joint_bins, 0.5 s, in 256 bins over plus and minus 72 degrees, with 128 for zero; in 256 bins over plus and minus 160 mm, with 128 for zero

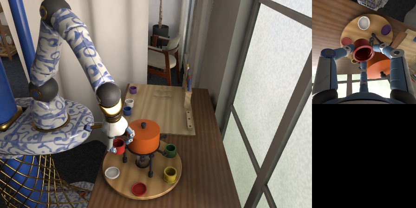R joints 10 18 -27 117 23 56 -128, 395 -157 233, 3 22 -98, 22 95 22, 50, tips 0 -33 146, 29 16 146, -29 16 146. Torso joints 577. Base. Camera 549 -806 840, -2 84 -54, 100 6 5

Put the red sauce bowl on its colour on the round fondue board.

146 166 140 99 138 127 99 64 128 128 128 128 128 128 128 128 128 128 128 128 128
